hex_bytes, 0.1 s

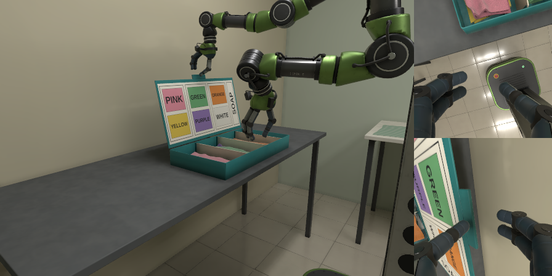R -45 -5 1441, -45 82 36, -64 -57 51, 38, tips 0 -28 145, 12 27 146, -12 28 146. L 171 207 921, -9 99 13, 87 2 50, 44, tips 0 31 145, 12 -30 147, -12 -30 147. Base. Camera 399, 0 23 97, 100 0 0

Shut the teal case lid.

8067BD839800800800D958008777E380079E7EF80079E7EF800800800800800800A5B800800800800800800800800800800800800
